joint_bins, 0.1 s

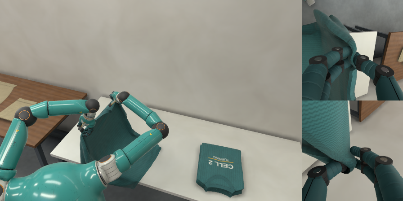R joints 71 89 -44 103 76 -51 3, 608 -354 366, 81 16 -56, 40 54 74, 0, tips 0 -8 146, 12 4 148, -12 3 147. L joints 143 10 -85 74 -61 101 141, 328 -135 365, 23 30 -92, 56 73 38, 0, tips 0 4 147, 12 -7 147, -12 -5 148. Torso joints 479. Base. Camera -706 -211 1319, 77 -23 -60, -28 -96 2

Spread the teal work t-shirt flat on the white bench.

128 128 128 128 128 128 128 0 128 128 128 128 128 128 128 128 128 128 128 128 128 128 128 128 0 128 128 128 128 128 128 128 128 128 128 128 128 128
